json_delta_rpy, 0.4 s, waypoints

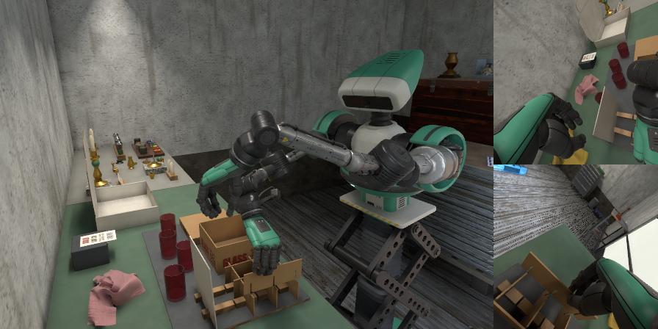R 572 112 130, 10 3 -99, -9 100 2, 0, tips 15 39 125, 21 54 126, 4 54 125, -13 49 122, -28 50 109. L 693 121 332, 0 0 -100, -65 76 0, 15, tips 15 -32 124, 22 -62 126, 4 -62 126, -13 -62 121, -28 -64 109. Base. Camera 975 748 651, -46 -84 -29, -87 49 -2

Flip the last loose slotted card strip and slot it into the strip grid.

{"right": {"position": {"x": 0.9, "y": -0.1, "z": -33.6}, "rotation": {"roll": 0.0, "pitch": -0.3, "yaw": 0.0}, "thumb": {"thumb_x": 0.1, "thumb_y": 7.4, "thumb_z": -2.1}, "index": {"index_x": -0.4, "index_y": -5.0, "index_z": -1.8}, "middle": {"middle_x": 0.0, "middle_y": 0.1, "middle_z": 0.0}, "ring": {"ring_x": 0.8, "ring_y": -2.4, "ring_z": -0.8}, "little": {"little_x": 0.2, "little_y": 0.6, "little_z": 0.0}}, "left": {"position": {"x": 0.1, "y": -0.1, "z": -0.1}, "rotation": {"roll": 0.0, "pitch": 0.1, "yaw": 0.0}, "grip": 0.16, "thumb": {"thumb_x": 0.0, "thumb_y": -0.1, "thumb_z": 0.0}, "index": {"index_x": 0.0, "index_y": -0.1, "index_z": 0.0}, "ring": {"ring_x": 0.0, "ring_y": -0.1, "ring_z": 0.0}, "little": {"little_x": 0.0, "little_y": 0.2, "little_z": 0.0}}, "base": {"forward": -0.1, "left": 0.0, "turn_left": 0.0}}
